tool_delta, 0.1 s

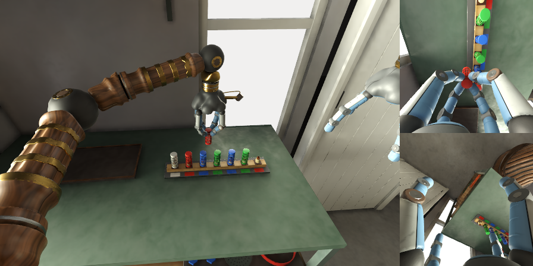R 496 336 456, 0 100 0, -99 0 10, 195, tips 0 -110 179, 109 0 179, 0 109 179, -109 0 179. L 34 466 628, -1 100 0, 76 0 -66, 20, tips 0 21 178, 19 0 178, 0 -19 178, -21 0 178. Base. Camera 643, 0 61 79, 100 0 0

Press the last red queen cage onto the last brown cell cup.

R500500499t500500500m500500500r500500500 L528544489500501500485t500482489i473500482m500528482r526499484 B500500500
